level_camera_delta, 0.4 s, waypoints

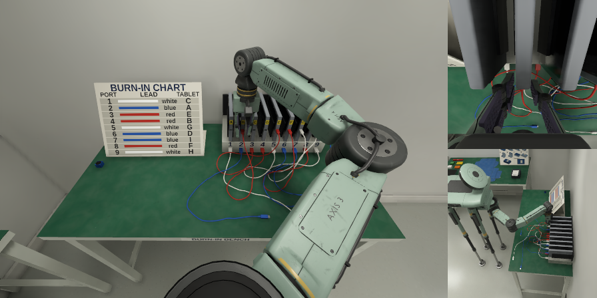R 73 411 536, 0 100 0, 100 0 1, 29. Base. Head 0 43. Camera 1353, 0 69 73, 100 0 0

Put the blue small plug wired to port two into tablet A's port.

R507473442500531500500 B500500500
